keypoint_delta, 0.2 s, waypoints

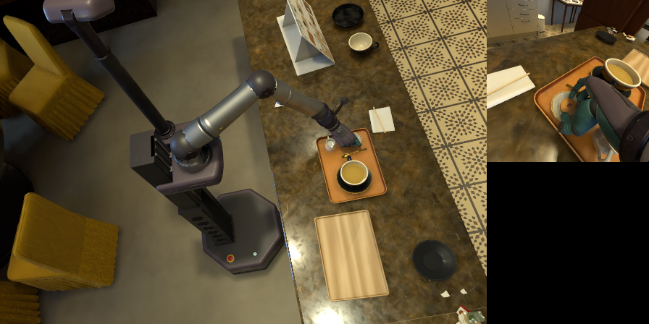R 159 1512 781, 30 93 20, 55 0 -83, 21, tips 17 22 107, 17 70 108, 6 45 63, -10 42 56, -22 41 51. Base. Camera 1532, -19 89 42, 98 21 0

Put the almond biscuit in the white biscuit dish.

R500504500508500487491499512t500504499i501495498m500500500r500499500l501500500 B500500500
